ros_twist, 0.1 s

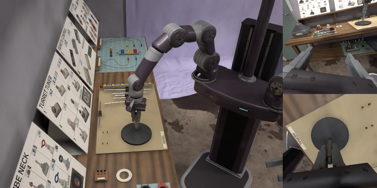R 415 -365 120, -1 0 -100, 48 -88 -1, 17. L 314 294 113, 67 -71 -22, -73 -59 -35, 94. Base. Camera 1255 293 1075, -64 -48 -60, -60 80 1

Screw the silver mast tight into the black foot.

right_twist: {linear: {x: 0.000, y: -0.003, z: -0.001}, angular: {x: -0.04, y: 0.00, z: -2.00}}
right_gripper: {position: 0.000}
left_twist: {linear: {x: 0.000, y: 0.000, z: 0.000}, angular: {x: 0.00, y: 0.00, z: 0.00}}
left_gripper: {position: 0.094}
cmd_vel: {linear: {x: 0.000, y: 0.000}, angular: {z: 0.00}}
